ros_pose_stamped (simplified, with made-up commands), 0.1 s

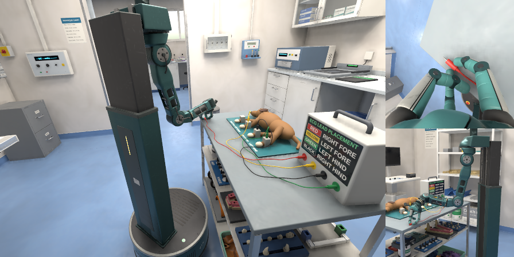R 526 28 21, 38 37 -85, -62 -58 -53, 28, tips 0 30 107, 16 9 152, -16 9 152. Base. Camera -553 -673 518, 72 55 -42, 59 -81 -5
pose: {position: {x: 0.5257, y: 0.0280, z: 0.0208}, orientation: {x: -0.883, y: 0.381, z: -0.107, w: 0.254}}
gripper: {position: 0.0277}
thumb: {thumb_x: 0.0000, thumb_y: 0.0297, thumb_z: 0.1067}
index: {index_x: 0.0157, index_y: 0.0091, index_z: 0.1522}
middle: {middle_x: -0.0161, middle_y: 0.0093, middle_z: 0.1522}
base: {forward: 0.0000, left: 0.0000, turn_left: 0.000}

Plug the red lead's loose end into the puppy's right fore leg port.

pose: {position: {x: 0.5256, y: 0.0278, z: 0.0210}, orientation: {x: -0.883, y: 0.381, z: -0.107, w: 0.254}}
gripper: {position: 0.0245}
thumb: {thumb_x: 0.0000, thumb_y: 0.0296, thumb_z: 0.1068}
index: {index_x: 0.0116, index_y: 0.0066, index_z: 0.1522}
middle: {middle_x: -0.0115, middle_y: 0.0068, middle_z: 0.1521}
